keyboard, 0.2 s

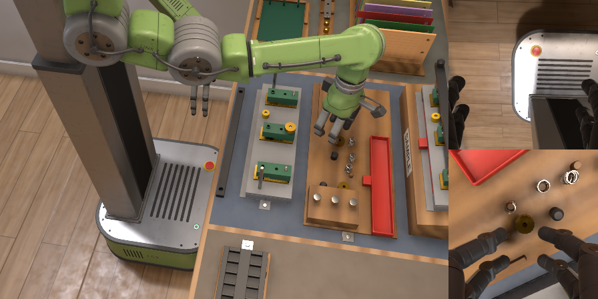R 250 826 619, 1 100 0, -63 1 -77, 34, tips 18 -25 147, 18 25 147, -18 24 147, -18 -24 147. L -74 1090 955, 0 100 0, -16 0 -99, 126, tips 18 74 147, 18 -74 147, -18 -74 147, -18 74 147. Base. Camera 1692, -1 83 56, 100 1 0

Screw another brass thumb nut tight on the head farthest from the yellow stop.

-
